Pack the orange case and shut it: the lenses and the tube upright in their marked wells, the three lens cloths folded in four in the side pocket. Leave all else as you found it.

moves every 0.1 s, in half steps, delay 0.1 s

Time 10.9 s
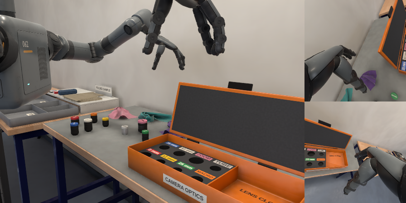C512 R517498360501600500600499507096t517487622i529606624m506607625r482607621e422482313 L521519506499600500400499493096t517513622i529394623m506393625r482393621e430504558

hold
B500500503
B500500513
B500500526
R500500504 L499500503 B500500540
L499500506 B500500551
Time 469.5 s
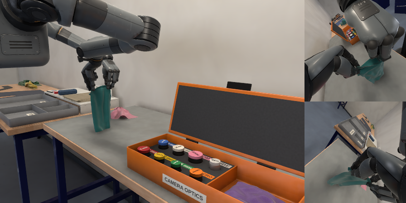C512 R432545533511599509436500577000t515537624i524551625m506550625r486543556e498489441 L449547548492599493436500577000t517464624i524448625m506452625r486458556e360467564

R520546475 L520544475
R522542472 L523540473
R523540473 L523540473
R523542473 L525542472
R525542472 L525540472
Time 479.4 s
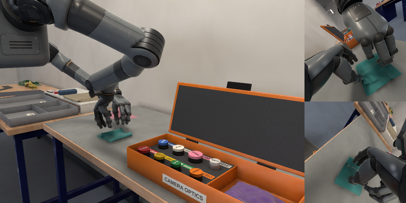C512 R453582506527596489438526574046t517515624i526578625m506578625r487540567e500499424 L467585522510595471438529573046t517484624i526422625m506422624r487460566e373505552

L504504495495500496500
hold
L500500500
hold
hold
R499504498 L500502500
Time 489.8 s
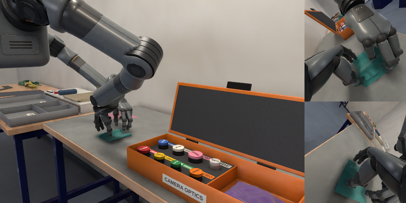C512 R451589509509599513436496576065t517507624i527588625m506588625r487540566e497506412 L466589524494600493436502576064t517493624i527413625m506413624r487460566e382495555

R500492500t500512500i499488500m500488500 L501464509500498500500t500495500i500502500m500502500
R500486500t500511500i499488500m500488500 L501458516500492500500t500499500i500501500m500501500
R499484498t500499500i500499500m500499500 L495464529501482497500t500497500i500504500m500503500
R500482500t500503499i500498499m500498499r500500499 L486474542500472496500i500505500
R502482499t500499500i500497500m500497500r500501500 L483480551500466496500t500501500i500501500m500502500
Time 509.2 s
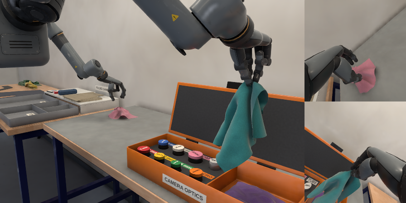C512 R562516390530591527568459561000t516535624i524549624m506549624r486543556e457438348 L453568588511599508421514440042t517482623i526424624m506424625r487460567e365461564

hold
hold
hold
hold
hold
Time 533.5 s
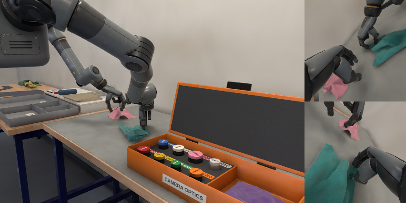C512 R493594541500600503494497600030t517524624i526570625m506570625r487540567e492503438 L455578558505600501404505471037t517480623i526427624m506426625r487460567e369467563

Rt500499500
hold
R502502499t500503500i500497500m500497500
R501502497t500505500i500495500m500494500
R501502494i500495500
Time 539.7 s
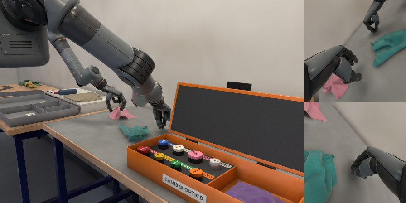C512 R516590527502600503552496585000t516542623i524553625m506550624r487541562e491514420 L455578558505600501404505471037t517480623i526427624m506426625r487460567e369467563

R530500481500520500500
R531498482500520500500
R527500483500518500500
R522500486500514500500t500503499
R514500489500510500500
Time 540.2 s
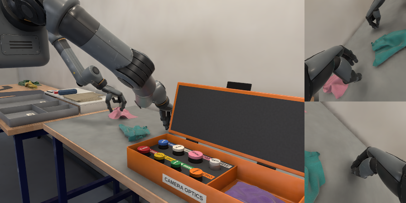C512 R523590522502600503566496575000t516542623i524553625m506550624r487541562e491514418 L455578558505600501404505471037t517480623i526427624m506426625r487460567e369467563

R512500492500508500500
hold
hold
hold
hold
R493494504501500497500m500499500
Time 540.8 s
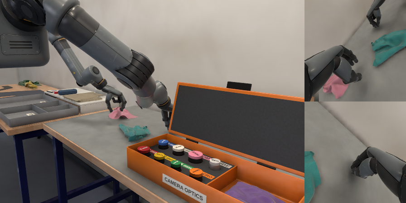C512 R525590521502600503568496573000t516542623i524553625m506551624r487541562e491515418 L455578558505600501404505471037t517480623i526427624m506426625r487460567e369467563

R488488510502500496500t500496500i500505501m500506501r500499501
R480484520506498494500t500484501i502516502m500517501r500499503
R474480526507498493500t500477500i502518501m500520500r500499505
R462480534509498492500i501516500m500517500
R454484539511496491500i501509498
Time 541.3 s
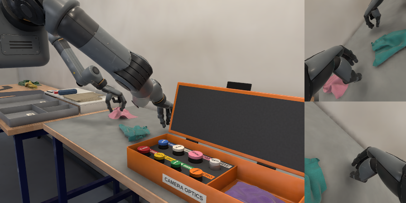C512 R520586526507599507567490573026t516526624i525568626m506567625r487540565e490516418 L455578558505600501404505471037t517480623i526427624m506426625r487460567e369467563

R450492541511496491500t500496500m500504500e481516519
R448498541510498494500t501500500i500501499
R448502541508498495500
R448504538506498494500
R455502534506498494500
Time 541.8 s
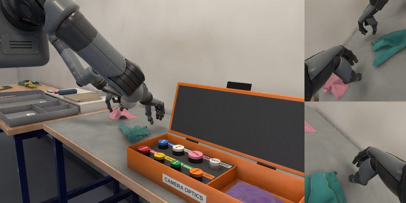C512 R506585539514598516564478574037t517520623i526574624m506574625r487540567e482522425 L455578558505600501404505471037t517480623i526427624m506426625r487460567e369467563

R461502528507498496500
R471502521505498497500
R481500515
R491500508502498499500
hold
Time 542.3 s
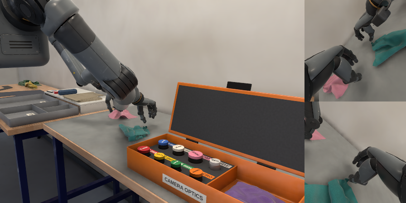C512 R499585544517597520562474574037t517520623i526574624m506574625r487540567e479524429 L455578558505600501404505471037t517480623i526427624m506426625r487460567e369467563

hold
hold
R499500498498498501500m500499499e510492501
R498500497495494503500t500505500i500498500m500497499r500500499e514488500
R498500497492490505500t500502500m500497500r500500501
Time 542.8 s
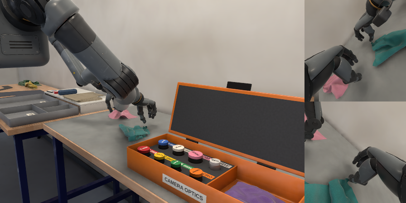C512 R499585544515597519561476576036t517521623i526573624m506573624r487540567e480523429 L455578558505600501404505471037t517480623i526427624m506426625r487460567e369467563

R497500495490486506500t500502500i500499500m500499500r500499500
R496502493488482508500t500508498i500496499m500496499r500500498
R496502493485480507500t500501500i500500501m500499500r500500499
R496502493484478508500t500506499i500497500m500497499r500501499
R496502493485478510500t500496501i500500501m500502501r500500501
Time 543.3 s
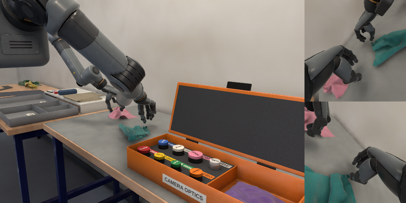C512 R497586542508599510550487586027t517526623i526571625m506569624r487540565e484519429 L455578558505600501404505471037t517480623i526427624m506426625r487460567e369467563

R496502493487482509500r500500501
R498502494488484508500m500502501
R498500497490488506500
R498500497493492504500
hold
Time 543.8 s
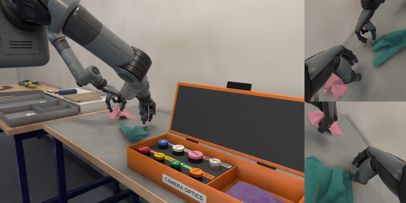C512 R496587540500600499536501593031t517523623i526571625m506571625r487540566e490512432 L455578558505600501404505471037t517480623i526427624m506426625r487460567e369467563

hold
hold
R499502498
R499506498
R497510495
R497514492
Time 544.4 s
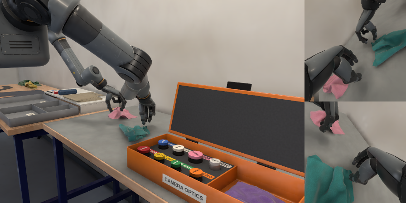C512 R496588540499600499536501593031t517523623i526571625m506571625r487540566e489512431 L455578558505600501404505471037t517480623i526427624m506426625r487460567e369467563

R498520494
R500522496
R499520498
R498516501
R500512500
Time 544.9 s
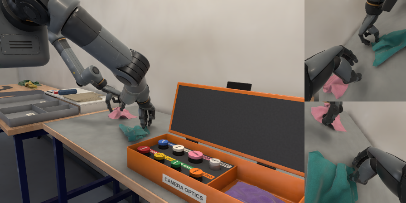C512 R496593539499600499536501593031t517523623i526571625m506571625r487540566e487514432 L455578558505600501404505471037t517480623i526427624m506426625r487460567e369467563

R500508500
R500506500
hold
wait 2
R499500498
R499502498
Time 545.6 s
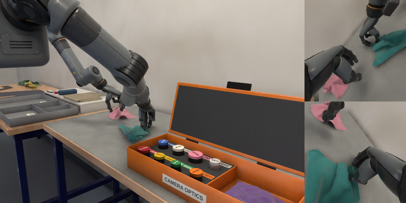C512 R496594539499600499536501593031t517523623i526571625m506571625r487540566e487515432 L455578558505600501404505471037t517480623i526427624m506426625r487460567e369467563

hold
hold
R499500498t500503500i500495499m500497500
R500500496t500505500i499493499m500495500
R498500494m500495500
R498500494t500504500i500496500m500495500
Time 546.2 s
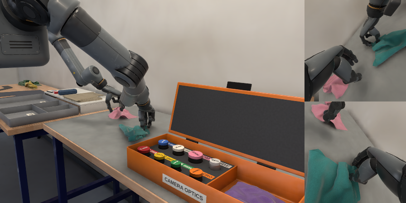C512 R495595538499600499536501593023t517526623i525565624m506567625r487540566e487515431 L455578558505600501404505471037t517480623i526427624m506426625r487460567e369467563

R498500494t500503500i500497500m500495500
R498500494t500503500i500496500m500495500
R498500494t500503500i500496500m500495500
R498500494t500503500i500496500m500495500
R497500495t500503500i500496500m500495500
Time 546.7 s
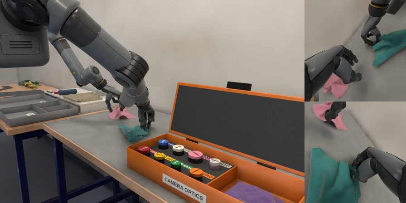C512 R495595537499600499536501593012t517532623i525560624m506560625r487540566e487515429 L455578558505600501404505471037t517480623i526427624m506426625r487460567e369467563

R497500495t499503500i500496500m500495500
R497500495t499503500i500496500m500494500
R498500494t500504500i500496500m500494499
Rt500504500i500495500m500494499
Rt500504500i500495500m500495500
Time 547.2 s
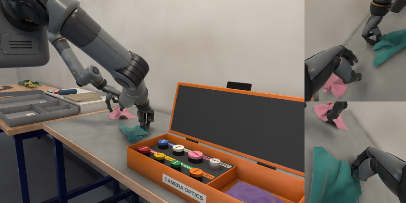C512 R494595535499600499536501593000t517537623i524554625m506551624r487540566e487516428 L455578558505600501404505471037t517480623i526427624m506426625r487460567e369467563

Rt500504500i500495499
Rt500505500i500495499
Rt500506500
Rt500505498i500497499m500497498
Rt501512496i499493498m500494497r500500498
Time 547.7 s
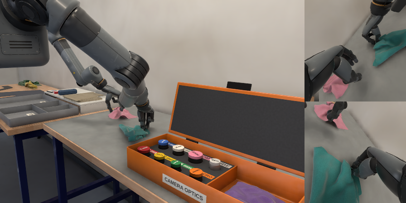C512 R494594535499600499536501593000t517538625i524552625m506549626r487540566e487516428 L455578558505600501404505471037t517480623i526427624m506426625r487460567e369467563

R500500500t502519493i499489496m500491495r500500497
Rt503521493i499489496m500490495
Rr500500497
Rr500500497
hold
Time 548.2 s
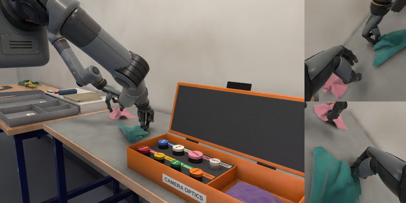C512 R494594535499600499536501593000t516539624i524550625m506547625r487540563e487516428 L455578558505600501404505471037t517480623i526427624m506426625r487460567e369467563

Rr500500497
hold
R502498499r500501497
R505496497
R509492496502502499500r500501498
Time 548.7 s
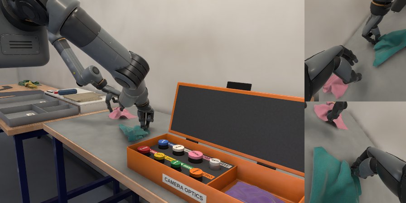C512 R494594535499600499536501593000t516539624i524550625m506547625r487540559e488516428 L455578558505600501404505471037t517480623i526427624m506426625r487460567e369467563

R514488496502504499500r500501499
R517486494502506499500r500501499e511490491
R517484494r500501499
R516486495502504499500
R512490497
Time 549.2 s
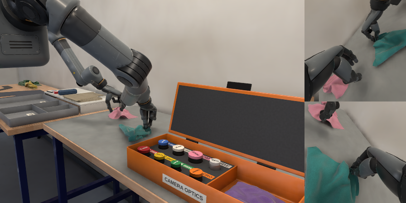C512 R499591534500600500539499592000t516539624i524550625m506547625r486542557e490514426 L455578558505600501404505471037t517480623i526427624m506426625r487460567e369467563

R506494498502502499500
hold
hold
hold
R505500497
R509500496500502500500
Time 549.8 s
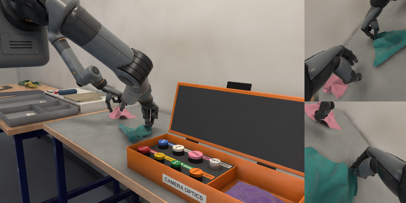C512 R500590534501600501541498591000t516539624i524550625m506547625r486542556e490514425 L455578558505600501404505471037t517480623i526427624m506426625r487460567e369467563

R516500492501506502500
R522500490503506501500
R528500489502508499500
R530500488502508499500
R534500486502510499500
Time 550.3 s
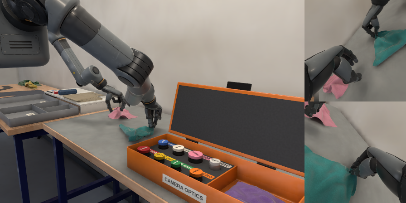C512 R506590531501600502546497589000t516539624i524550625m506547625r486542556e491514423 L455578558505600501404505471037t517480623i526427624m506426625r487460567e369467563

R535500485500510500500
R534500483500510500500
R532500484500510500500
R532500484500512500500
R531500482500512500500
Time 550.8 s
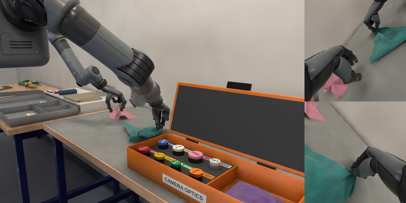C512 R515590527501600503554497584000t516539624i524550625m506547625r486542556e491514420 L455578558505600501404505471037t517480623i526427624m506426625r487460567e369467563

R531500482499512498500
R531498482499512498500
R528498484500510500500e505494492
R524500485500508500500e506494494
R517500489500506500500
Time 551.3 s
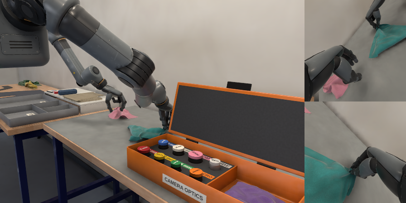C512 R522590523502600502562497579000t516539624i524550625m506547625r486542556e492513418 L455578558505600501404505471037t517480623i526427624m506426625r487460567e369467563

R512500492500504500500
hold
Rt502519492
hold
R500500500
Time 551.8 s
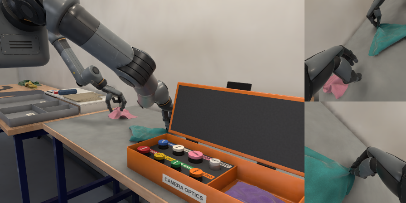C512 R525590521502600502564497577000t517539624i524550625m506546624r486542556e492513417 L455578558505600501404505471037t517480623i526427624m506426625r487460567e369467563

L502500499t500498500i500502500m500503500
L507502496500496500500i500500501m500501499
L516504492501490502500t500493499i500503500m500504499r500500498
R500500500500498500500 L525506487499486503500t500501500i500499500m500501500r500501500
L534508483498482501500t500495500i500503500m500503500r500500499
